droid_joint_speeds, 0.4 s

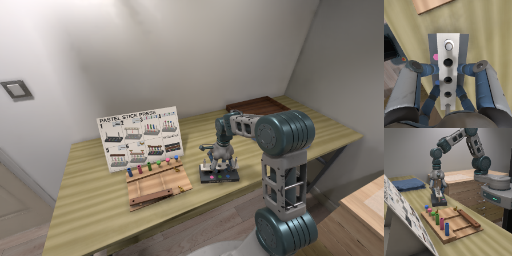R joints 71 -71 19 110 1 52 58, 476 -161 76, 0 -1 -100, 52 -85 1, 56, tips 0 -37 157, 38 0 157, 0 38 157, -37 0 157. Torso joints 539. Base. Camera 22 136 725, 75 -24 -61, -31 -95 0

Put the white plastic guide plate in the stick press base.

[0.00, 0.01, 0.04, 0.02, 0.00, -0.06, 0.00, 0.74, 0.000, 0.000, 0.000, 0.000, 0.000, 0.000, 0.000, 0.000, 0.000, 0.000, 0.000, 0.000, 0.000, 0.000, 0.000, 0.000]
